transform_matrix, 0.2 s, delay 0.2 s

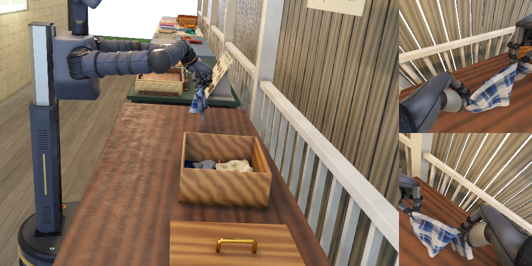R 614 -39 249, 9 15 -98, 100 -3 9, 0, tips 13 38 124, 24 47 125, 7 50 125, -10 42 56, -22 42 51. L 628 116 189, -12 -49 -86, -97 25 0, 0, tips 13 -39 125, 24 -50 126, 5 -52 126, -11 -43 56, -22 -42 51. Base. Camera 192 -1923 686, 21 92 -33, 98 -19 8
right matrix: 0.013 0.996 0.091 0.614 0.989 -0.027 0.147 -0.039 0.148 0.088 -0.985 0.249; gripper: 0.000; thumb: 0.013 0.038 0.124; index: 0.024 0.047 0.125; middle: 0.007 0.050 0.125; ring: -0.010 0.042 0.056; little: -0.022 0.042 0.051
left matrix: -0.219 -0.968 -0.124 0.628 -0.835 0.252 -0.489 0.116 0.504 -0.004 -0.864 0.189; gripper: 0.000; thumb: 0.013 -0.039 0.125; index: 0.024 -0.050 0.126; middle: 0.005 -0.052 0.126; ring: -0.011 -0.043 0.056; little: -0.022 -0.042 0.051
base: 0.000 0.000 0.000

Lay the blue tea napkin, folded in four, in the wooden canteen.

right matrix: -0.002 0.996 0.089 0.631 0.983 -0.014 0.184 -0.041 0.185 0.088 -0.979 0.228; thumb: 0.017 0.056 0.117; index: 0.021 0.039 0.122; middle: 0.006 0.042 0.121; ring: -0.011 0.043 0.056; little: -0.021 0.041 0.051
left matrix: -0.144 -0.989 -0.021 0.640 -0.914 0.141 -0.381 0.124 0.380 -0.036 -0.924 0.196; thumb: 0.017 -0.060 0.117; index: 0.021 -0.039 0.121; middle: 0.005 -0.041 0.121; ring: -0.011 -0.042 0.056; little: -0.021 -0.041 0.051
